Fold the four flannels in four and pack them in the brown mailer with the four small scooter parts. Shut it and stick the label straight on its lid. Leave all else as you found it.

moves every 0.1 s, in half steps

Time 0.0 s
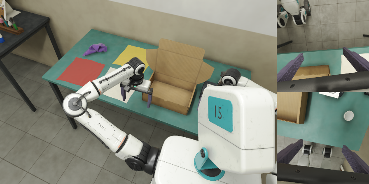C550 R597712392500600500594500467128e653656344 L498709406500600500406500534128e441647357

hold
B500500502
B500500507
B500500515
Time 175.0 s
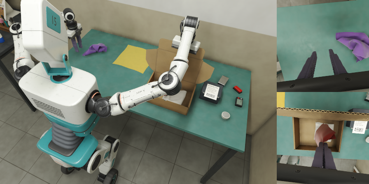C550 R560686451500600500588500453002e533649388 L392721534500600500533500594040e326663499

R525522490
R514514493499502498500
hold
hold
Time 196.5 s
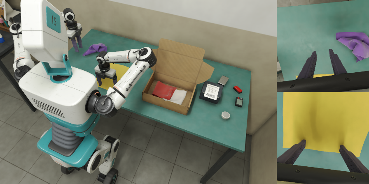C550 R448752469500600500592500461110e510657437 L393721534500600500533500594040e326663499

R502472500500504500500 L512502493
R502474500500506500493 L513502491
R505478503500518500500 L515504489
R511480505500530500486 L517504490
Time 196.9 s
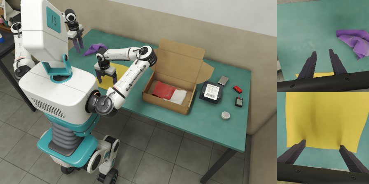C550 R449746470500600500589500454105e510653435 L395722532500600500533500594040e328662500

R519480507500536500500 L517504488
R527480508500538500494 L518504486
R533482510500538500500 L520506486
R536484513500538500493 L522508485
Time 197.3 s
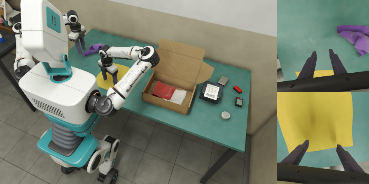C550 R454742471500600500572500431090e513651431 L399723529500600500533500594040e330662501

R539484516500536500500e513490479 L525510483500502500500
R542486514500536500493e511488478 L525510483e516494502
R542488514500538500500 L527512482500502500500
R540490514500538500494 L530512478
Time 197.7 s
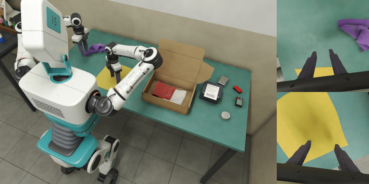C550 R463739475500600500550500414076e516649427 L405725525500600500535500594040e334662502

R536492515500538500500 L532516479500502500500
R534496514500536500494 L532518477
R530500513500536498500 L535520475500502500500
R528500513500536498494 L537520474
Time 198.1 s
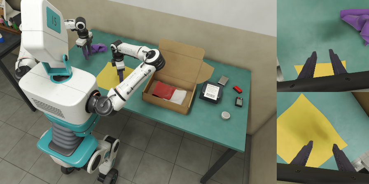C550 R470738478500600500524500403064e519649424 L412729520499600500536500593040e339663503

R526502512500536500500 L538522472500502498500
R524506512500536500494e500496498 L540524470e532502504
R522508511500536500500e498496500 L542524471500502500500e538500505
R521508513500536500494e500498500 L544526469e540504503
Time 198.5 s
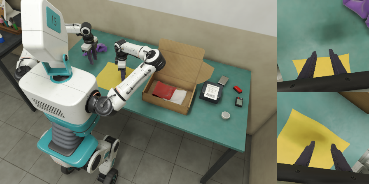C550 R475739480500600500496500400052e519649423 L421734514500600500537500593040e346663504

R522510511500536500500 L545530468498502500500e542508504
R522514511500534500494 L547530466
R520514513500536500500 L547528466500502500500
R520516513500534500500 L547528466
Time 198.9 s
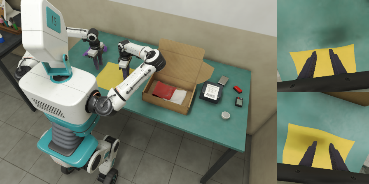C550 R480741483500600500469500405040e519650424 L431740506499600500539500592040e357665505

R513510507500520498500 L530518478500502498500
hold
hold
hold
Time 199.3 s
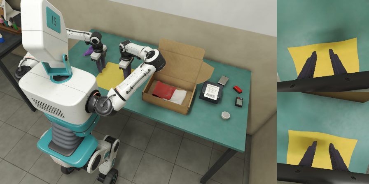C550 R482743484501600500461500408040e519650424 L435743503500600500539500592040e360667505

R500510500 L502510500
R500520500 L502522500
R500524498 L501524502
R500522498 L501520502
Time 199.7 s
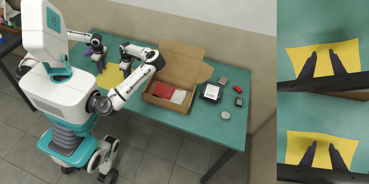C550 R482746484500600500461500408040e519651425 L435746504500600500539500592040e361669505

R500520498 L502518500
R500518500 L502518500
R500516500 L500516500
R500514500 L500514500
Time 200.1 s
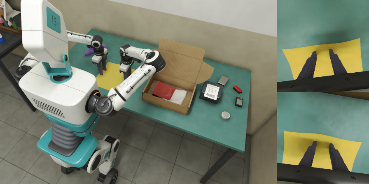C550 R482750484500600500461500408040e519653426 L436750504500600500539500592040e361671506

R500512500 L500512500
R500510500 L500512500
R500508500 L500508500
R500506500 L500506500
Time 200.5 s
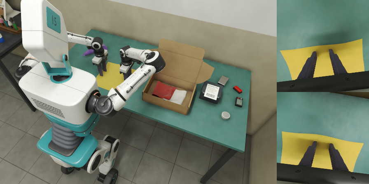C550 R482752484501600500461500408040e519654426 L436752504500600500539500592040e361672506

hold
hold
R500502500500500502492 L500502500500500500492
hold
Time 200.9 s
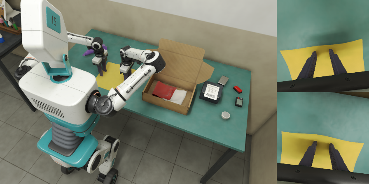C550 R482752484500600500461500408040e520655426 L436752504500600500539500592040e361672506

R500502500500500500492 L500502500500500500492
hold
hold
hold
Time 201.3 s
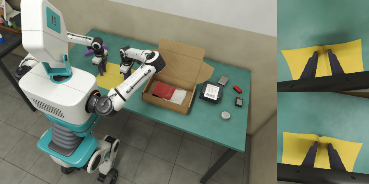C550 R482752484500600500461500408032e520655426 L435752504500600500539500592033e361672506

R500502500500500500495 L500502500500500500495
hold
R500502500500500500495 L500502500500500500495
hold
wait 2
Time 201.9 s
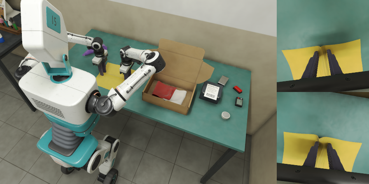C550 R482752484500600500461500408027e520655426 L435752504500600500539500592028e361672506

R500502500500500500493 L500502500500500500493
hold
hold
hold
R500502500500500500495 L500502500500500500495
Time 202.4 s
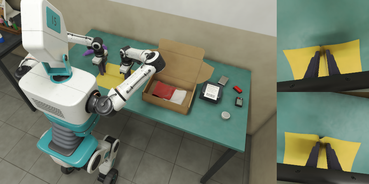C550 R482752484500600500461500408021e520655426 L435752504500600500539500592021e361672506

hold
hold
hold
R500502500500500500494 L500502500500500500494
hold
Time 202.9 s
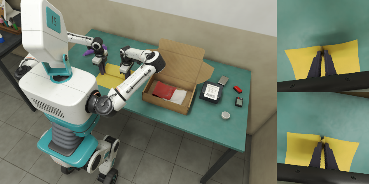C550 R482752484500600500461500408010e520655426 L435752504500600500539500592010e361672506

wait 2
R502502500500500500497 L500502500500500500497
R502502500500500500497 L500502500500500500497
R500502500
hold
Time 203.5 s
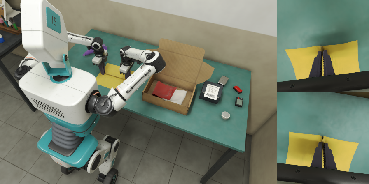C550 R482752484500600500461500408005e520655426 L435752504500600500539500592005e361672506

R500502500500500500495 L500502500498500500495
hold
L500502502500500500500
hold
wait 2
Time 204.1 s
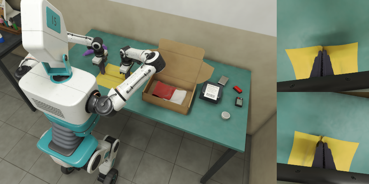C550 R482752484500600500461500408002e520655426 L436752504500600500539500592002e361672506

R500490502 L500492502e500488498
R500480502 L500480502
R501474504e495482495 L499474504
R501472506 L499472506
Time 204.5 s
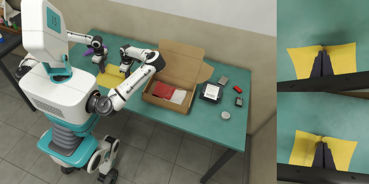C550 R482749484500600500461500408002e519653426 L436749504500600500539500592002e361670505

R501472506 L498472508
R500472508 L498472508
R499468512 L500468510
R499466514 L498464516
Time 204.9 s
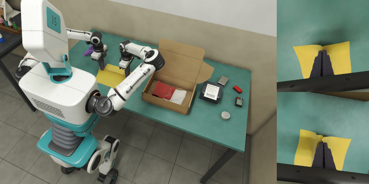C550 R481743486500600500461500408002e518650425 L435743506500600500539500592002e360667505

R497460520 L497460522
R496456524 L496458526
R497456528 L495456528
R496456532 L495454530
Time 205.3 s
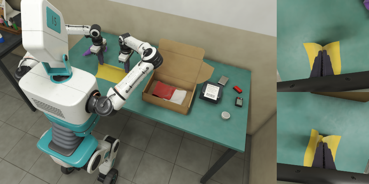C550 R481733491500600500461500408002e515648427 L435733511500600500539500592002e359664504

R496456532 L496456532e503480495
R497458530 L497458530e506476493
R498464526 L495464528
R497470522 L496470524
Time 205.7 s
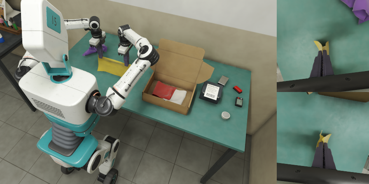C550 R480724498500600500461500408002e511646430 L434724518500600500539500592002e360660503

R498480518 L498480518
R501488513 L499486512
R501494506
hold
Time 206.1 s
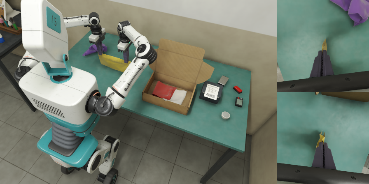C550 R480721501500600500461500408002e509646432 L433721520500600500539500592002e360659503

hold
hold
hold
hold
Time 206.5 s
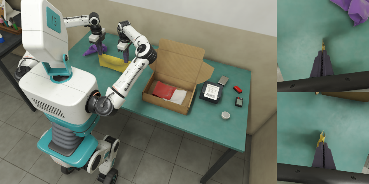C550 R480721501500600500461500408002e509646432 L433721520500600500539500592002e360659503

hold
hold
hold
hold
